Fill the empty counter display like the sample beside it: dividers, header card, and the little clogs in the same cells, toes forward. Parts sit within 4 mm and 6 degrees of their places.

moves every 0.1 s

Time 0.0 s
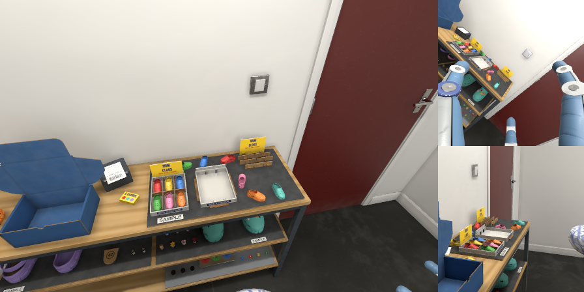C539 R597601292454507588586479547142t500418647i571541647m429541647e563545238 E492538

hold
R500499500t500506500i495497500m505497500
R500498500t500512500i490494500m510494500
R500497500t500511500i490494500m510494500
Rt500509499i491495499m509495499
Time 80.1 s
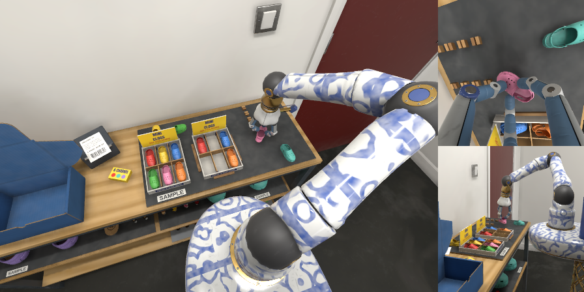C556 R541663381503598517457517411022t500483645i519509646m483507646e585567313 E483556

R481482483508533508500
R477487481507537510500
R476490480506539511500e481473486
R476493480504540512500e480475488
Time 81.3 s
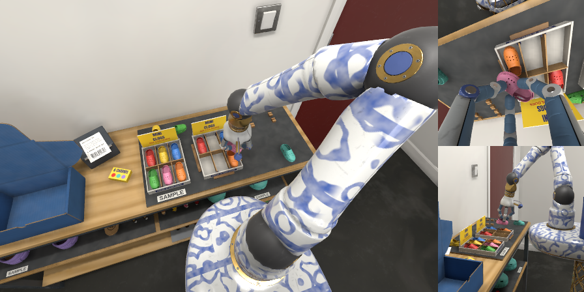C556 R513657358499598520415489551022t500483645i519509646m483507646e557541303 E483556

R477504483490540507500e483499511
R477506484489538505500e485502515
R480507485489534503500e487504518
R484510488491527502500
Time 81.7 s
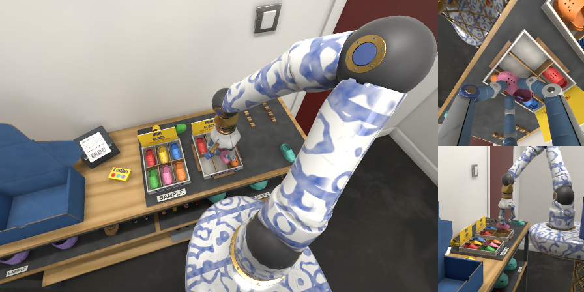C556 R504659351499600506455494589022t500483645i519509646m483507646e550541308 E483556

R490511492494518501500
R495508496497509501500
R498503499499503500500
hold
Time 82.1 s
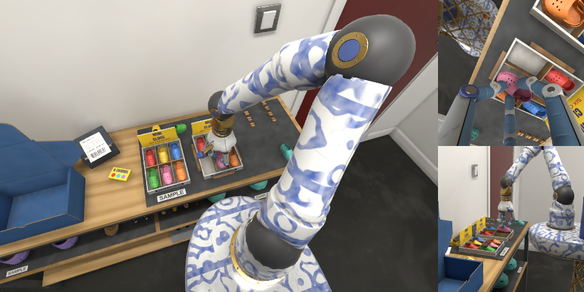C556 R501662348499600500471500596022t500483645i519509646m483507646e548542313 E483556

R500499500
hold
hold
hold
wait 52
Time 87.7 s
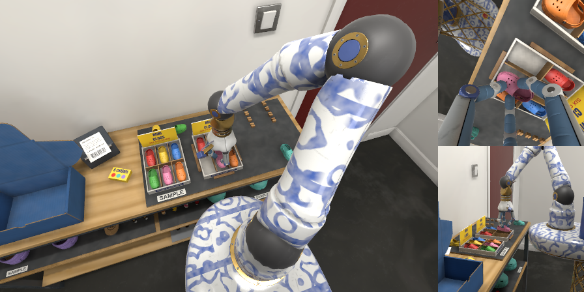C556 R501662348499600500470500595022t500483645i519509646m483507646e548542313 E483556

R500506500
R500511500
R500514500
R500514500
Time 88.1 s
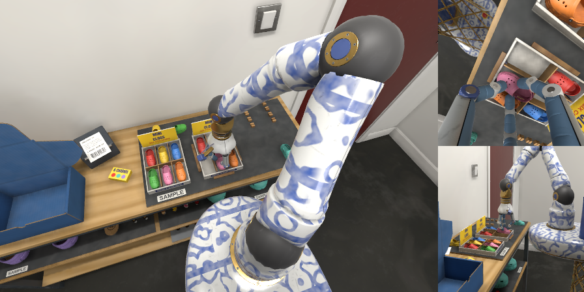C556 R501666348499600500470500596022t500483645i519509646m483507646e547544316 E483556

R500513500
R500510500
R500505500t500498501i496500499m503501499
Rt500494501i500502499m499503500
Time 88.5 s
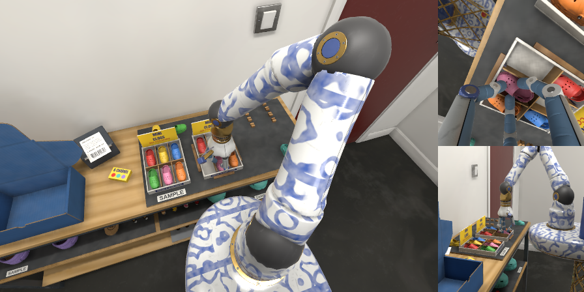C556 R501670348499600500470500596022t500483645i519509646m483507646e546546319 E483556

Rt500492501i502503500m496505500
Rt500494501i502503500m496504500
Rm497503501
Rm498501501
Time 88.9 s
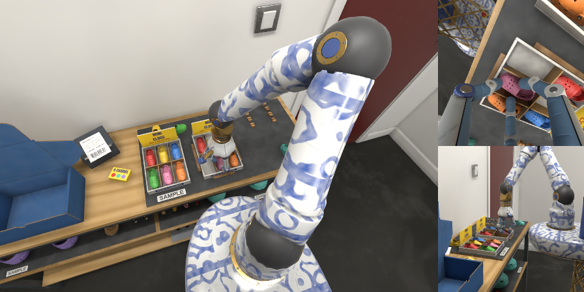C556 R501670348499600500470500596032t500475646i521512646m479512646e546546319 E483556

R500499500
hold
R500498500
R500498500
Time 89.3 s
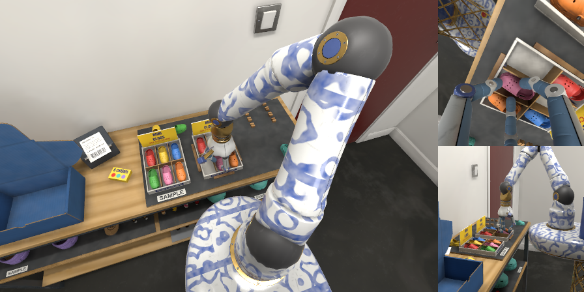C556 R501670348499600500470500595033t500475646i521512646m478512647e546545318 E483556

R500498500
hold
hold
hold
R500497500t500497500i503502500m498502499
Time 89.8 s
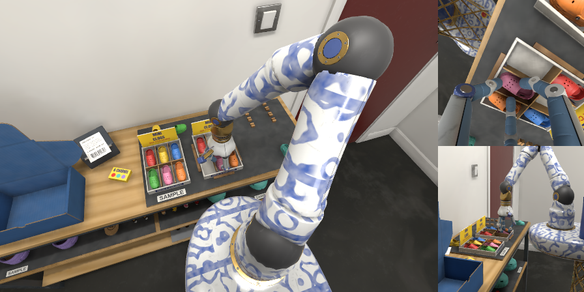C556 R501669348499600500470500596034t500475646i521512646m478512647e546545318 E483556

R500494500
R500490500m498501500
R500488500
R499484500500501501500e506494488
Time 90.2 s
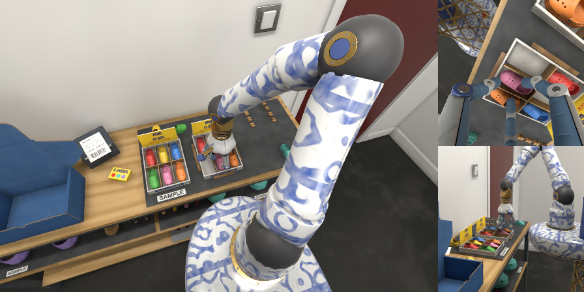C556 R501665348499600500470499596039t500472646i524514646m476514647e546543315 E483556

R498479502502503501500e505492484
R492471507505507503500e498486475
R484465513509512505500e489481467
R475466521512520509500
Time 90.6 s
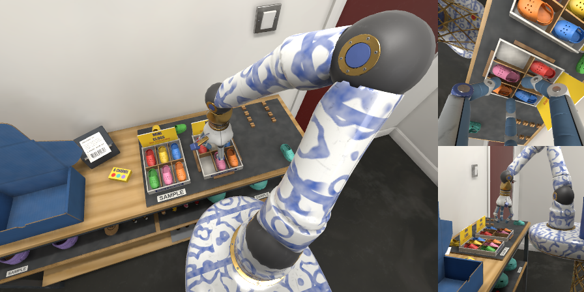C556 R496652353494599510484489598039t500472646i524514646m476514647e545538305 E483556

R468471527513526512500
R463479532510529514500
R460486534506530515500
R459493537498530516500
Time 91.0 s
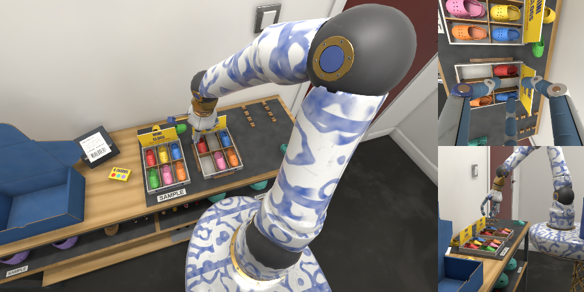C556 R482644364484595525522478595040t500472646i524514646m476514647e536535302 E483556

R459500538491530515500
R460508538483530512500e495531558
R460515537477529510500e492542565
R463524535473526507500e486553567
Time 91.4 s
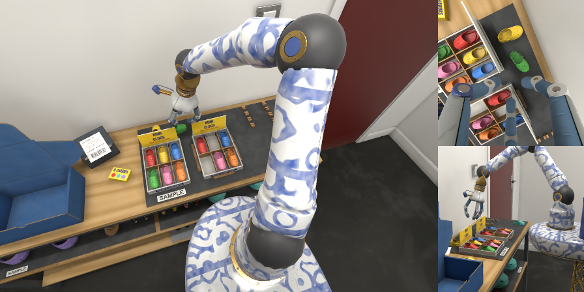C556 R465646379476596512562506578040t500472646i524514646m476514647e533547324 E483556

R467531531473522504500e479560561
R475537523477516501500
R484538515484511500500
R492530507492506500500
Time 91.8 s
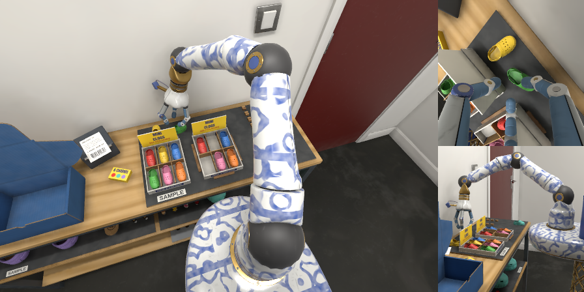C556 R454662389473595484579531553040t500472646i524514646m476514647e525569344 E483556

R497521503497503500500
R499510501
hold
hold
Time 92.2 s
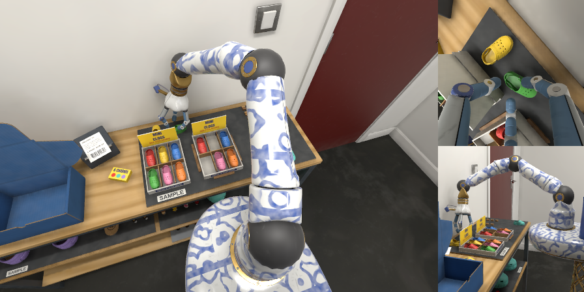C556 R453666389473595484580532551040t500472646i524514646m476514647e523574347 E483556

hold
hold
R501505500500499500500
R501511500500498500500t500502500i498499500m503499500
R500513501500498500500t500508500i493496500m508496500
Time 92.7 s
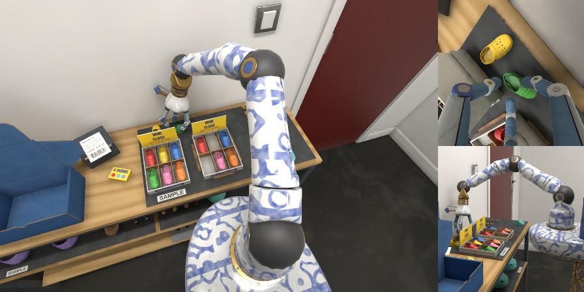C556 R453668389473595483579532552039t500473646i524514646m476514647e523575347 E483556

R500512500t500510500i491495500m505498500
R500507500t500505500i496498500m505497500
Rt500504500i496497500m501499500
Rt500501499i497498498m505498498
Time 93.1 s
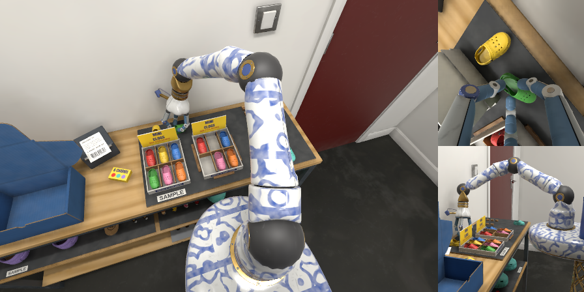C556 R453671390473595483579532553025t500481647i518510647m481510647e522577348 E483556

Rt500503498i495497497m507497497
Ri495498497
hold
hold
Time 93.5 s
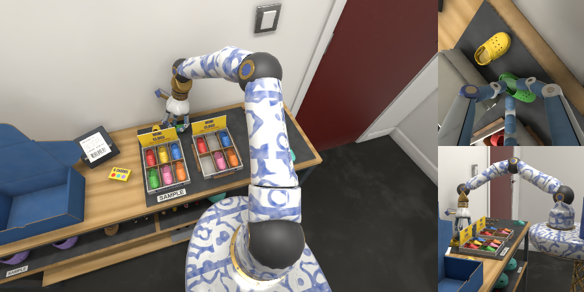C556 R453671390473595483579532553021t500484645i518508646m482509646e522577348 E483556

hold
hold
hold
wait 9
R500494500
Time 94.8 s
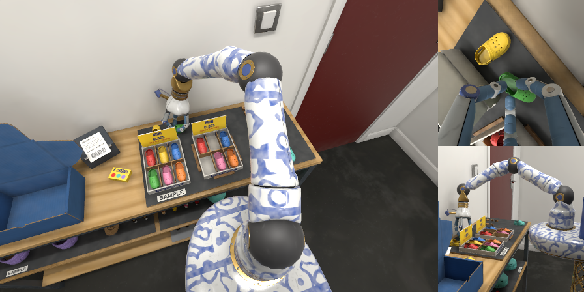C556 R453671390473595483579532553021t500484645i518508646m482509646e522577348 E483556

R500486499
R501475498502497501500
R502466497504492501500e509481490
R505459494509483502500e514475486
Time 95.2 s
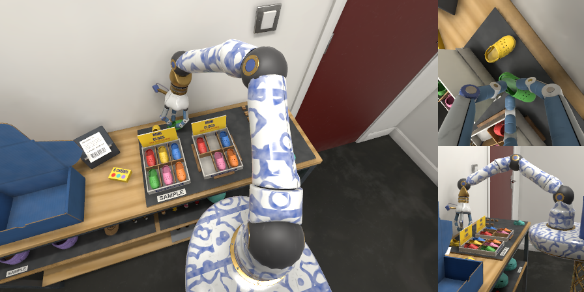C556 R453662389473595485575531558021t500484645i518508646m482509646e524571345 E483556

R508458491514474503500e518471481
R510463488517467503500e520471479
R510471487517465502500e519475480
R510478488517464500500e518480482
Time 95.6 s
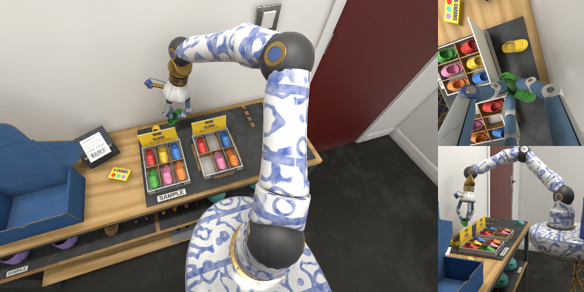C556 R457647385474596496542515589021t500484645i518508646m482509646e532559337 E483556

R510482488517464499500
R510484487516464498500
R511487487515464497500
R510489488515464496500e517490486
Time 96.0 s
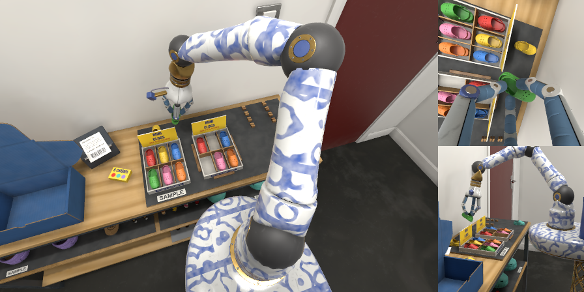C556 R462640380475597507492491599021t500484645i518508646m482509646e539552329 E483556

R510491488515464495500
R510492488514463494500
R510493487514463494500
R511495487513463493500e516496490
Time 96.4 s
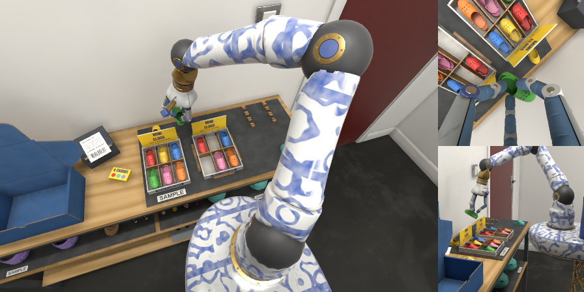C556 R466637375477596516442474577021t500484645i518508646m482509646e545549323 E483556

R511496487512464492500e516499492
R510497488512464491500e515500494
R510498488511463490500e514501494
R510499488510463489500e513502496
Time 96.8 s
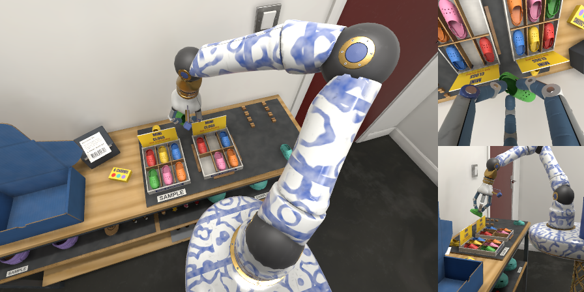C556 R470635370479595522409473532021t500484645i518508646m482509646e552548320 E483556

R510500488510463489500e514504497
R510501488509463489500e515505499
R511502487508463488500e514506500
R510504487507463488500e513508502
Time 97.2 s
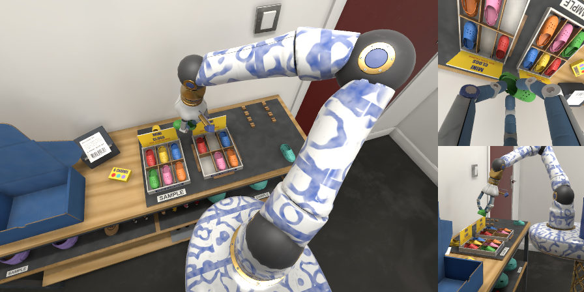C556 R475636365482595524403488477021t500484645i518508646m482509646e557550319 E483556

R510505488507463488500e513509503
R510506488506463488500e513510504
R511507488505463487500e512511505
R510509488505462487500e511512506
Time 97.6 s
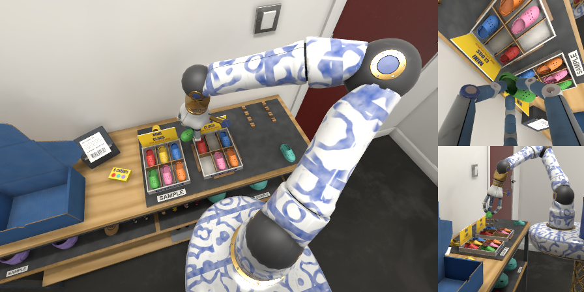C556 R479638360486596525429507430021t500484645i518508646m482509646e563554320 E483556

R510511488504462487500e510513507
R510513488503463488500
R510516488502463488500
R510521488501462488500
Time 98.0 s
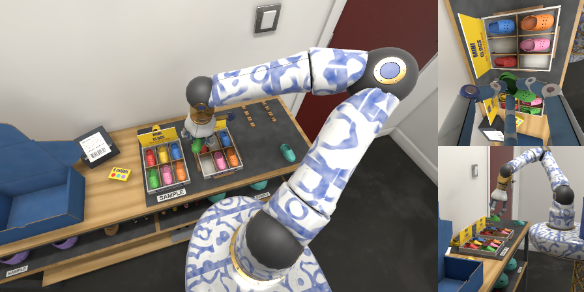C556 R483643355489597524471519406021t500484645i518508646m482509646e567560323 E483556

R510526488501463488500
R509531490500469490500e502518515
R506533492500477493500
R503528496500487497500
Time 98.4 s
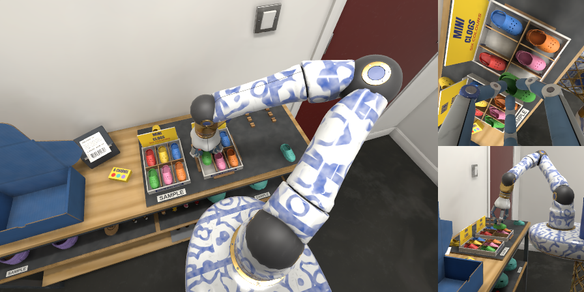C556 R487656350493598520524521405021t500484645i518508646m482509646e568566329 E483556

R501519498500495499500
R501509499500499499500
hold
R500500500500500500500
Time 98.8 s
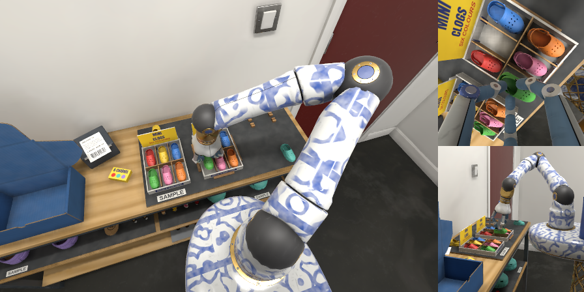C556 R488662350494598520529521407021t500484645i518508646m482509646e567568331 E483556

hold
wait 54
R500505500
R500511500
R500514500
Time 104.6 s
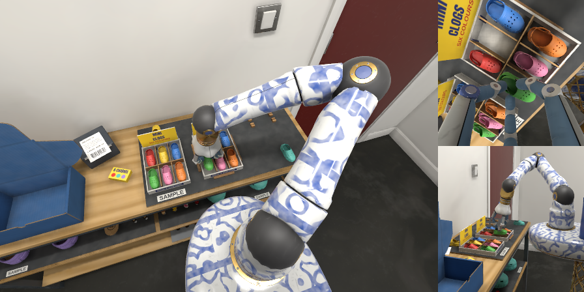C556 R488663350493598520529521406021t500484645i518508646m482509646e566569332 E483556

R500514500
R500513500
R500510500
R500505500t500498501i497500500m503500499
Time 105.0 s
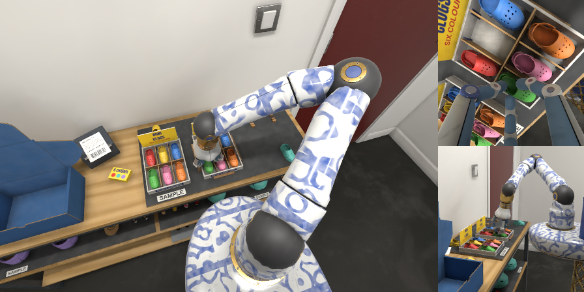C556 R488669350493598520529521407021t500484645i518508646m482509646e565571334 E483556

R500501500t500494502i501503501m499502500
Rt500492502i503504501m497504501
Rt500493501i503504500m496504500
hold
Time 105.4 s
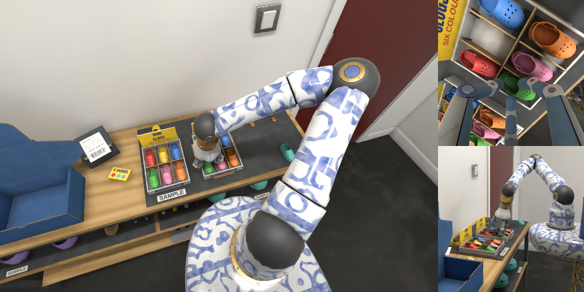C556 R488670350493598520529521406029t500478646i520511647m481511647e565571335 E483556

hold
Ri501500500
hold
R500499500
hold
R500498500e503503501
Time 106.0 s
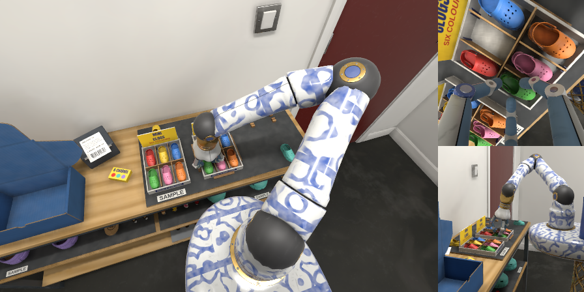C556 R488669350493598520529521407034t500475647i522512646m478513646e565571335 E483556

R500498500e503502500
hold
R500499500
hold
hold
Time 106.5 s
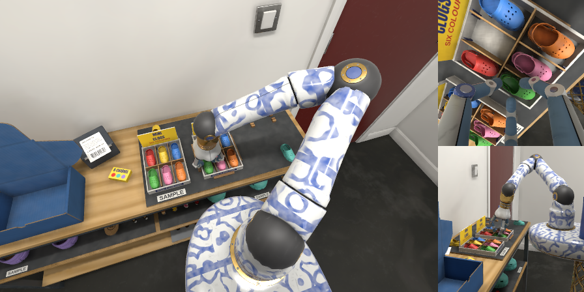C556 R488669350493598520529521406034t500475647i522512646m478513646e566572335 E483556

R500497500t500497500i503502500m498501500
R500494500
R500490500
R500487500
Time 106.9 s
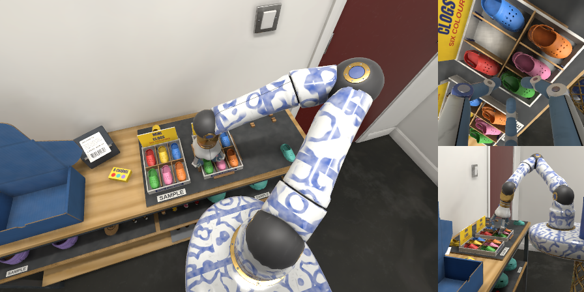C556 R488666350493598520529521406039t500472647i524514646m476514646e566570333 E483556

R498483500500500501500
R496479503501501501500
R488473509503500504500e502493494
R479469515506500506500e499494497
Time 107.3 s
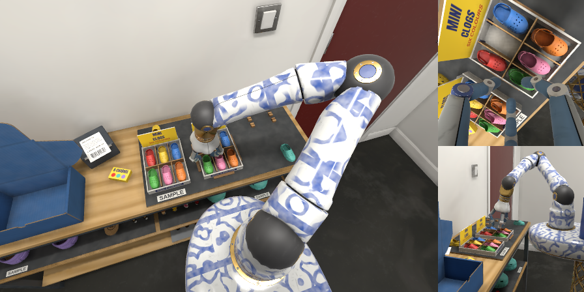C556 R486659351492597521528522407040t500472647i525514646m476514646e567567330 E483556

R469471522507501508500
R462477527508501509500
R457484530507501508500
R456489531504501506500e470506519
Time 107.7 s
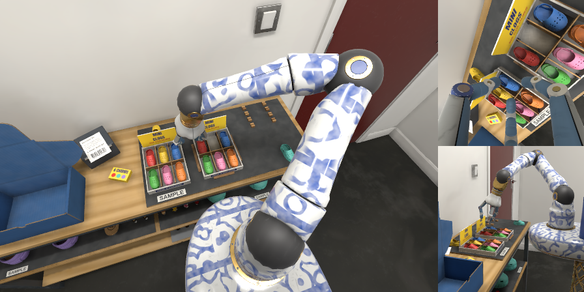C556 R470648362481593531523535409040t500472647i525514646m476514646e560565333 E483556

R454494532501502503500e463511524
R454499533499502500500e457515526
R454504534496502497500
R454509534493502494500
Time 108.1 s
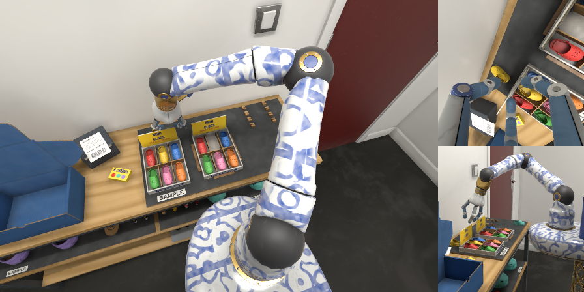C556 R451647376481594529521533408040t500472647i525514646m476514646e542571344 E483556

R455516532490503492500
R460524528489502491500e435536517
R470532521491501492500e446537512
R481537514495501494500e462532507
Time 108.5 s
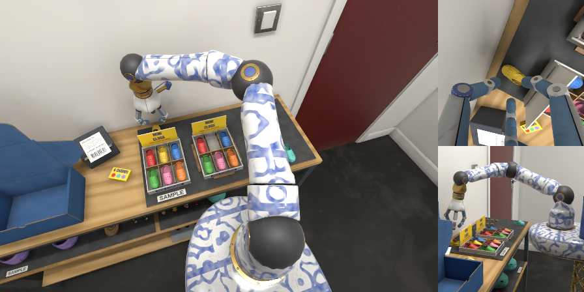C556 R435656387493599515521516404040t500472647i525514646m476514646e517585351 E483556

R492533506498501497500
R498525502
R500513500
R500505500
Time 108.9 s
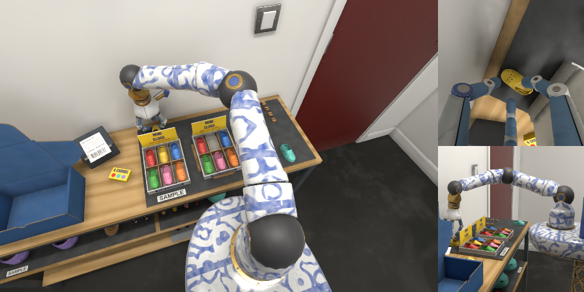C556 R433666388496599513521513403040t500472647i525514646m476514646e512591352 E483556

R500501500
hold
R501501500
R500506500501499500500
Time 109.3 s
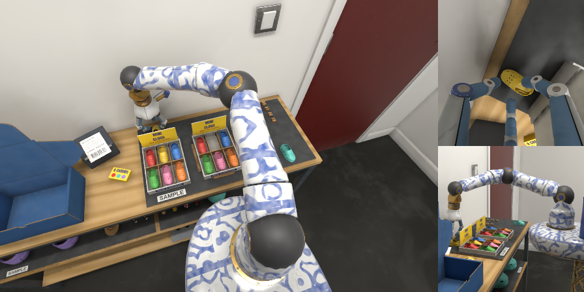C556 R433667388496599513521514403040t500472647i525514646m476514646e512591352 E483556

R500511500t500503500i498499500m502499500
R500513500t500508500i493496500m507496500
R501512500t500501500i498499500m501499500
R501507500t500504499i494496498m506496498
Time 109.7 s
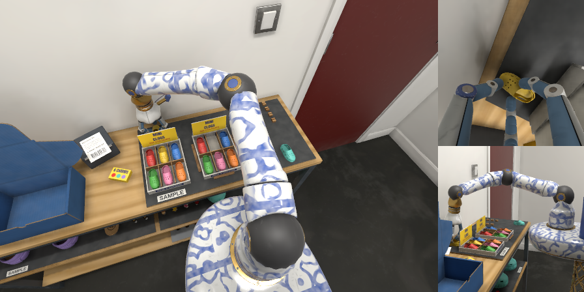C556 R433672389496599514522514403031t500476647i521512646m479512646e511593353 E483556

Rt500504500i497498500m503498500
Ri497498500
Rt500504501i501501501m498502501
Rt500501499i497499499m503499499
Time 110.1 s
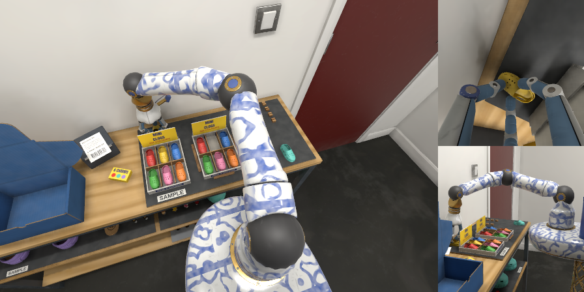C556 R433672389496599514522514403026t500481647i520511647m480511647e512594353 E483556

Rt500502498i494497497m506497497
R500499500
R500494500t500503499i493497498m507497498
R500486500
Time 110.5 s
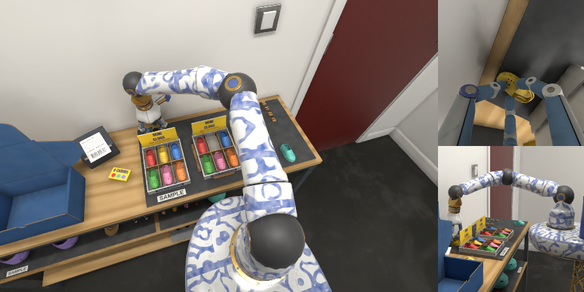C556 R433671388496599514522514403021t500484645i518508646m482508646e512593353 E483556

R503475499501503501500e506489498
R507466497502509503500
R515462495503520507500i494499498
R522463493504530511500
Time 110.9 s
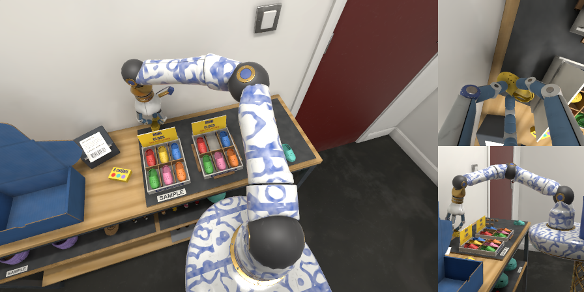C556 R437656387492598519501519402020t500485645i518508646m482508646e518585351 E483556

R526469491504535513500e540466488
R528475490503537514500e539470486
R528481491501537515500e537473484
R528485491500537516500e534475482
